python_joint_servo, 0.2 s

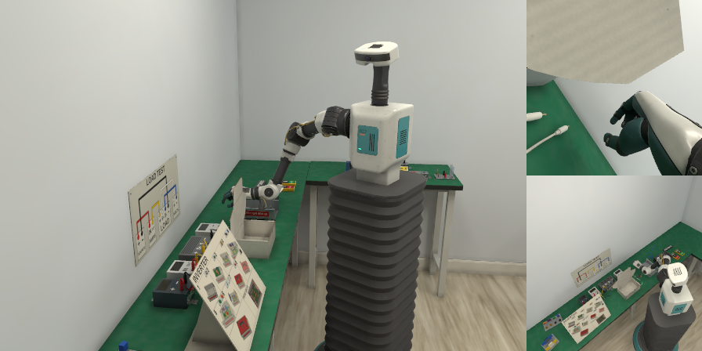R joints -59 59 78 -61 -61 140, 146 -698 103, 18 -73 -66, 63 -43 65, 8, tips 15 30 124, 16 64 125, 6 43 74, -10 40 66, -22 39 60. Torso joints 451. Base. Camera 1685 870 920, -72 -63 -30, -65 76 -1
arm.servo_j([-1.031, 1.021, 1.357, -1.056, -1.065, 2.448])
arm.gripper.move(0.008)
arm.move_thumb(0.015, 0.030, 0.124)
arm.move_index(0.016, 0.064, 0.125)
arm.move_middle(0.006, 0.043, 0.074)
arm.move_ring(-0.010, 0.040, 0.066)
arm.move_little(-0.022, 0.039, 0.060)
torso.move(0.451)
base.move(0.000, 0.000, 0.000)

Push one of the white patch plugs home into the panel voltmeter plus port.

arm.servo_j([-1.029, 1.073, 1.258, -1.204, -0.939, 2.469])
arm.move_index(0.015, 0.064, 0.126)
arm.move_middle(0.006, 0.044, 0.075)
arm.move_little(-0.021, 0.039, 0.059)
